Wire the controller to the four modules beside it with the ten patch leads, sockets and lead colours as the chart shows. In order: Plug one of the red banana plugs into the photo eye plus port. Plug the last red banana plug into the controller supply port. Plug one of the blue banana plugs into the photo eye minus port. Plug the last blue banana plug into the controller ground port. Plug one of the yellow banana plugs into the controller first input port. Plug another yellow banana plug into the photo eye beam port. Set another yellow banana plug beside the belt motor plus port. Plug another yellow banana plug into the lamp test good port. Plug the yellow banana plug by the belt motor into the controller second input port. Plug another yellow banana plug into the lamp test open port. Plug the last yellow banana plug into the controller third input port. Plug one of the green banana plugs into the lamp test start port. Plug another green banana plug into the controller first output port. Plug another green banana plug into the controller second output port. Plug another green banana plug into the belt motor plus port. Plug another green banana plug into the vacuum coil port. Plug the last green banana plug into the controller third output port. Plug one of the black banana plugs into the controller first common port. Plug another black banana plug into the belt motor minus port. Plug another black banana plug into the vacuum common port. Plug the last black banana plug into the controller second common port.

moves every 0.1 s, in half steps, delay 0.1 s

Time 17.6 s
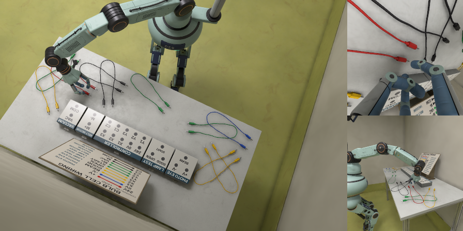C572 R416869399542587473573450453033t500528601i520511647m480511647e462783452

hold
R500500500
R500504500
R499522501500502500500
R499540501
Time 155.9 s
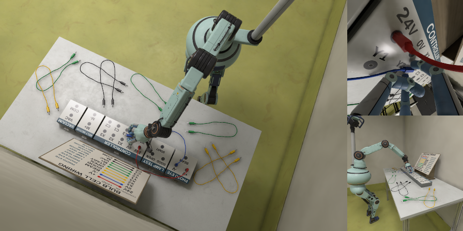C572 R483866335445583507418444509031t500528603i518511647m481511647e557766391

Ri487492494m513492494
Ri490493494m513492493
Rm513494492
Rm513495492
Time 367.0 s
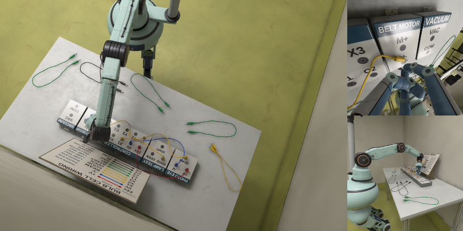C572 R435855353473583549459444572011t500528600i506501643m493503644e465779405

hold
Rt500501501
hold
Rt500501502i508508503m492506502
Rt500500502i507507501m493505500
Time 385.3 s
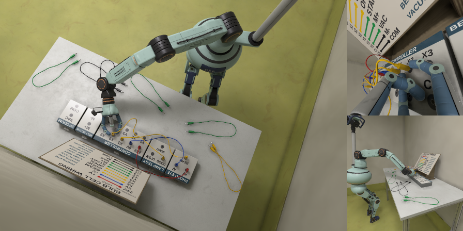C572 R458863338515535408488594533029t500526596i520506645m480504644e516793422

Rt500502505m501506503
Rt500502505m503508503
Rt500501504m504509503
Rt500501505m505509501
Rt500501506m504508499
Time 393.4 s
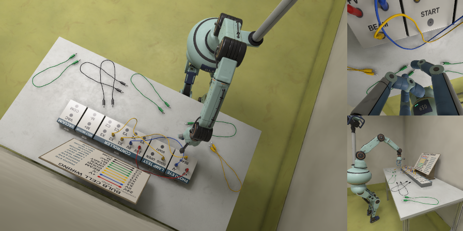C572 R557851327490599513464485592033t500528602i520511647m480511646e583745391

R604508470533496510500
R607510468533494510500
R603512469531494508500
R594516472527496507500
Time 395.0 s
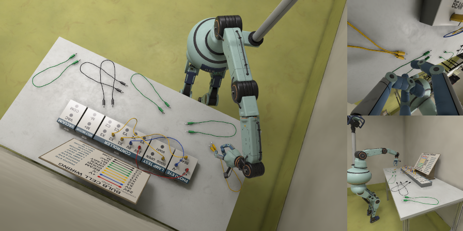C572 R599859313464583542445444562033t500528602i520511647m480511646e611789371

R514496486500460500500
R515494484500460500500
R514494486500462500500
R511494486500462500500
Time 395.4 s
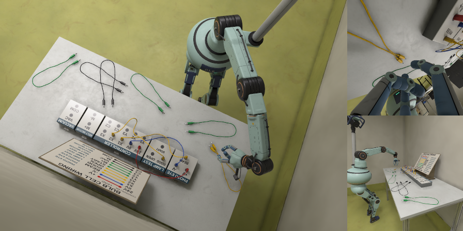C572 R601858309453583530429444543033t500528602i520511647m480511646e615783373

R514496486500462500500
R514496486499462501500
R513496487499460501500
R513494487500460500500
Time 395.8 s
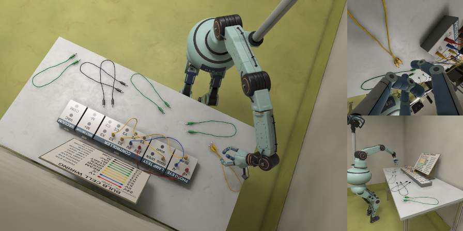C572 R604857306446583517421444524033t500528602i520511647m480511646e618777375

R511494486500462500500
R511496486499462499500
R513496487499460499500
R513496487500462500500
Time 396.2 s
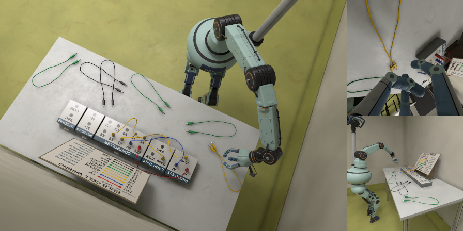C572 R606856303444583500417444500033t500528602i520511647m480511646e620769378

R513496484500462500500
R513498484500462500500
R513498484500462500500
R511504486500460500500
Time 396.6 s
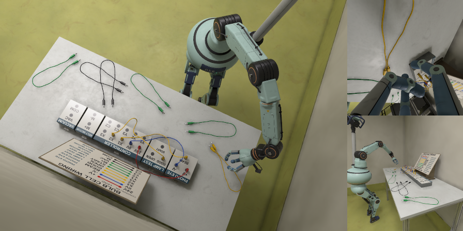C572 R609855299446582484421443476033t500528602i520511647m480511646e620762381

R510512490500462500500
R506526494499476499500
R501536499500490497500
R500526500
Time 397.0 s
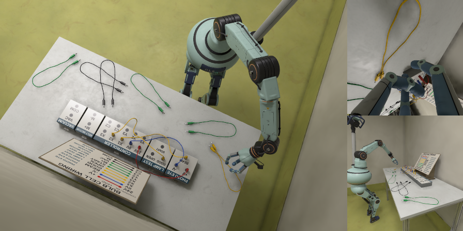C572 R611859297451582472429443459033t500528602i520511647m480511646e620759383

R500508500500498500500
hold
hold
Ri494496501m506497501
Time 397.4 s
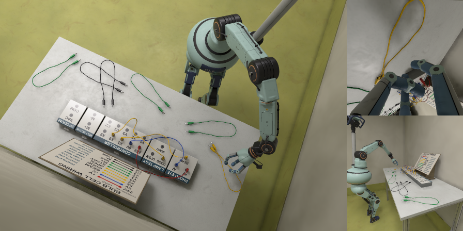C572 R611861297451582471429443458033t500528602i520511647m480511646e620760382

hold
Ri493496500m507496500
Ri491495498m509495498
Ri490495497m509494497
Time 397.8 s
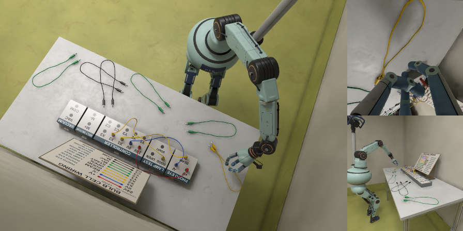C572 R611862297451582471429443458023t500528602i513507647m487508647e620760382

Ri492496497m508495497
Ri495497498
hold
Rt500500498
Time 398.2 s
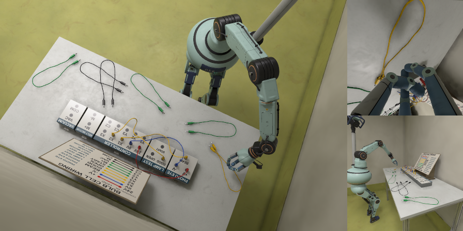C572 R611862297451582471429443458012t500528601i506503645m493503645e620760382

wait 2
R500526500
R500552500
R500556500t500500501
R500548500t500500502
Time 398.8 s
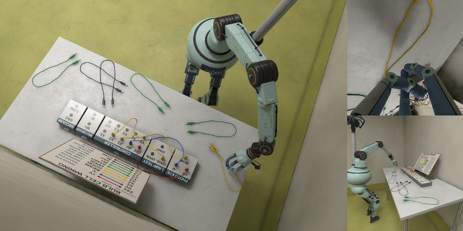C572 R611869297451583472429444458012t500528600i506502645m493503645e620763381

R500540500t500500501
R501536501t500499498
R500526500
R500520503
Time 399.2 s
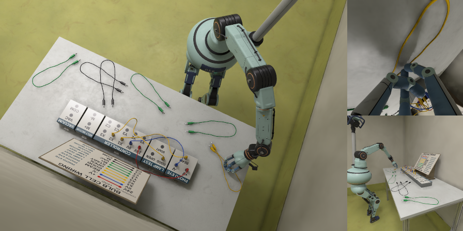C572 R611877297451582472429443458012t500528600i506502645m493503645e621769378

R504510516
R507508530i496499498m505499498
R509506537i493494496m506496498
R509506539t500501501i490491494m507494497
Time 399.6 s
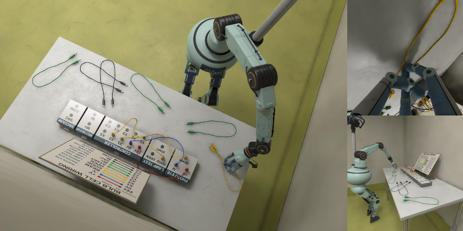C572 R612878300451582471429443458013t500527599i507506646m494505645e622768379

R509506539t500501502i491489493m504495498
R508506538t500501502i490489492m502497498
R508506538i489488492m501498499
R510506538t500499498i489489491m501499499
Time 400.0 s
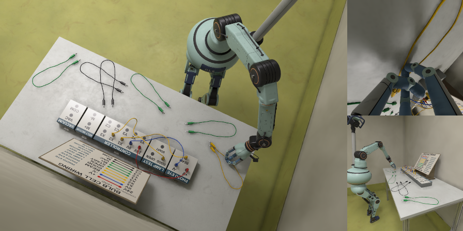C572 R614878308451582470429443458012t500528602i507503645m495503645e623764381

R510506538i489491491
R508506538i488492492
R508506538i491497495
R510504538i496505502
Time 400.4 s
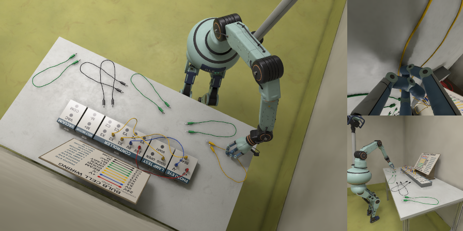C572 R616878316451582471429443458012t500527599i498495638m494506646e625760384

R510504538i503511506m503494497
R508502538t500501501i508516508m504491496
R508502538t500501502i508516508m503493497
R509500534t500501502i510512507
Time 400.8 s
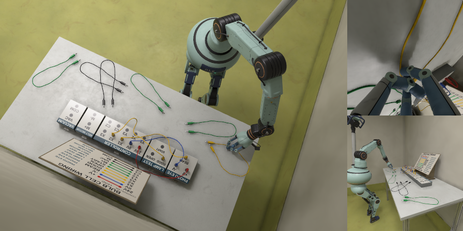C572 R618879324451582471429443458012t500528600i497499640m494510647e626756386

R505490521i507505505m503492497
R502478507t500499498i502499501
R500458500i498496498
R499448499i497497498
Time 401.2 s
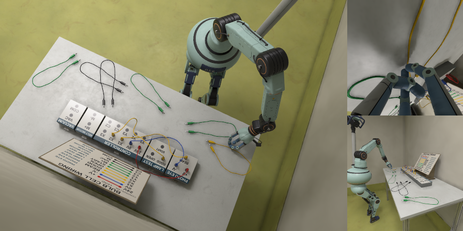C572 R619875327451582471429443458013t500528600i507505646m494503645e627753388

R499462501
hold
hold
Rt500501501
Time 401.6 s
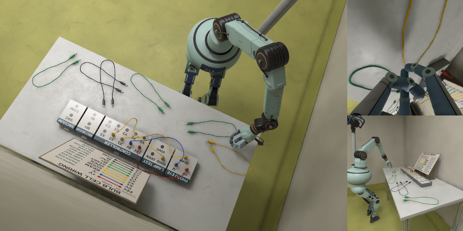C572 R619869328451582471429443458012t500527599i507504646m494502645e625748392

Rt500501502i507504500m494505501
Rt500501502i506504500m494505500
Ri506504500m494505500
Rt500499498i508505501m492505501
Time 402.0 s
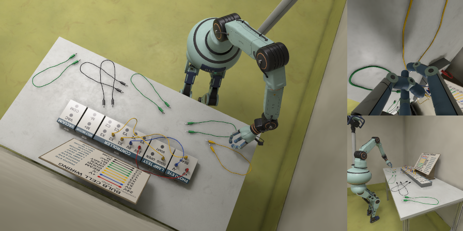C572 R619869328451582471429443458020t500528602i511507646m489506645e625748392

Ri508504501m492505501
hold
Rm496502501
hold
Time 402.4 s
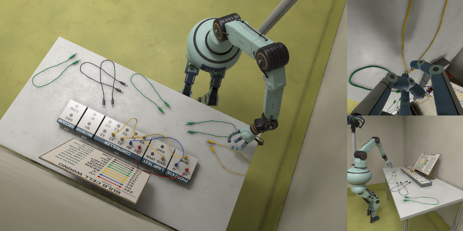C572 R619869328451582471429443458032t500527599i520511647m481511647e625748392

hold
Rt500501501
Rt500501502
Rt500501502
Rt500500502
R499500499500504500500t500500501
R490496493500516500500
R481494487499530499500
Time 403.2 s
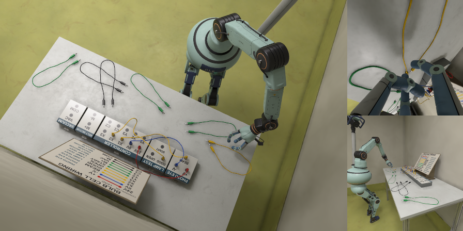C572 R619869328451582472429443459033t500528602i520511647m480511647e625748391

R477494486499538499500
R476494488500540497500
R476494488500540497500
R479494488499538499500
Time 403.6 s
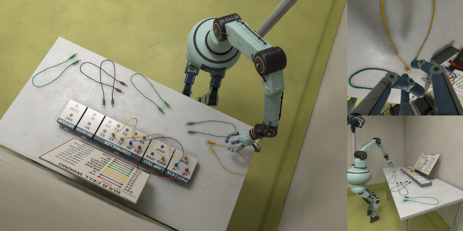C572 R614868325447583485419445479033t500528602i520511647m480511647e624752388

R480496489500538500500
R479494488500538500500
R479494488499538499500
R480496489499538499500
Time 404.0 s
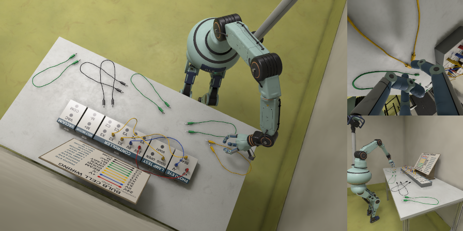C572 R609866323446584501416446504033t500528602i520511647m480511647e621757384

R479496490500538497500
R480496489500538497500
R479496488500540500500
R479496488500538500500
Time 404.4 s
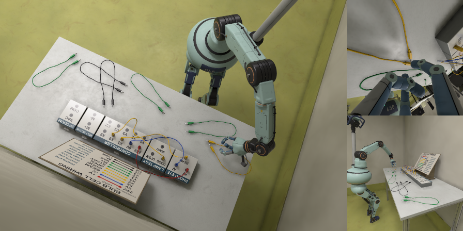C572 R605865321450585516420447528033t500528602i520511647m480511647e618763380

R479496490499538499500
R479496490499538499500
R477496489500538497500
R477498489500538497500
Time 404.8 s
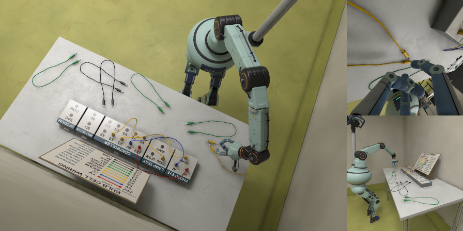C572 R600864319458586530431448551033t500528602i520511647m480511647e613770376

R476498488499538499500
R474498489500538500500
R479504490501538499500
R481512490500536497500
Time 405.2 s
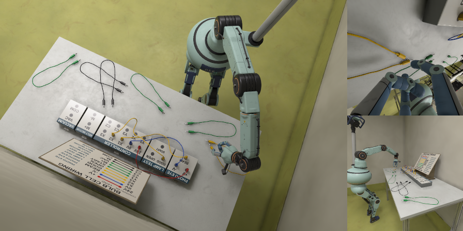C572 R596863317469586540448449569033t500528602i520511647m480511647e607779373

R489528494499524499500
R497538500500512500500
R499526501
hold
